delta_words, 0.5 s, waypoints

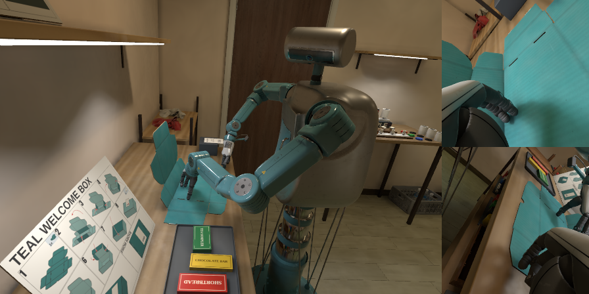R 72 602 1210, -6 100 2, -28 0 -96, 29, tips 16 17 107, 16 77 108, 6 44 74. L -106 594 939, -19 98 -5, 31 2 -95, 83, tips 15 3 124, 21 -95 126, 4 -96 125. Base. Camera 611, 3 38 93, 100 -7 0

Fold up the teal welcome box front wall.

R left 1 up 1 near 17 tipnear 1 cw 5 close 1t500500500i500500500m500500500 L right 1 down 16 near 3 tipaway 0 close 15t503485501i501510502m500500500 B500500500
